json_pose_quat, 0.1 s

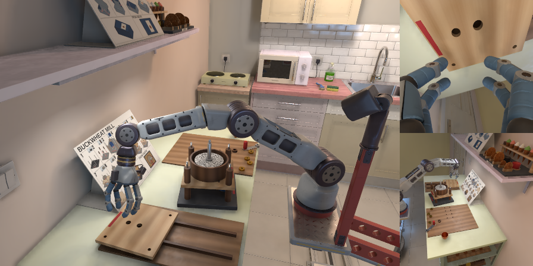R 977 401 119, 0 39 -92, -94 30 13, 53, tips 18 -35 146, 18 35 146, -18 34 147, -18 -35 147. Base. Camera 552 1035 746, 22 -88 -43, -97 -25 1
{"arm": {"position": [0.977, 0.401, 0.119], "rotation": [0.115, -0.568, 0.799, 0.161], "gripper": 0.053, "thumb": [0.018, -0.035, 0.146], "index": [0.018, 0.035, 0.146], "middle": [-0.018, 0.034, 0.147], "ring": [-0.018, -0.035, 0.147]}, "base": [0.000, 0.000, 0.000]}

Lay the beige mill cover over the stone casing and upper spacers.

{"arm": {"position": [1.010, 0.390, 0.081], "rotation": [0.147, -0.641, 0.730, 0.184], "gripper": 0.054, "thumb": [0.018, -0.034, 0.146]}}
